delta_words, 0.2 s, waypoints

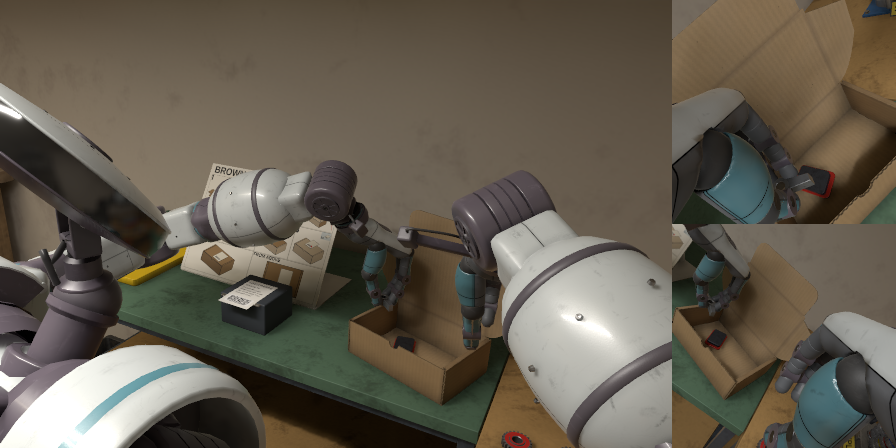R 207 385 667, 4 99 13, 34 -14 93, 36, tips 21 30 153, 30 86 155, 6 86 155. L 114 492 954, 0 100 1, -88 1 -48, 10, tips 21 -40 153, 30 -69 155, 5 -72 154. Base. Camera 1470, 1 34 94, 100 -3 0

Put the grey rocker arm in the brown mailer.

R right 0 tipaway 0 open 1t500500500i500500500m500500500 L right 53 down 1 near 28 cw 7 close 10t503477492i499515494m501508496 B500500500
